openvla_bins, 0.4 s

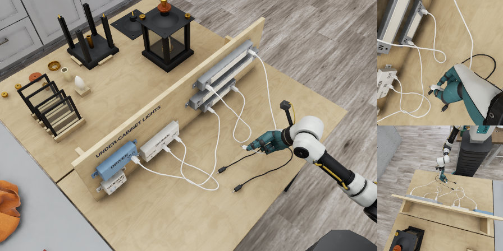R 217 77 1101, -85 46 25, 21 -14 97, 1, tips 16 36 124, 16 59 125, 7 45 62, -10 43 56, -22 42 51. Base. Camera 1058, 0 -57 -82

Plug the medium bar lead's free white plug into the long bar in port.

87 83 143 112 153 169 1 129 130 128 129 126 127 128 128 128 128 128 128 128 128 128 128 128 128
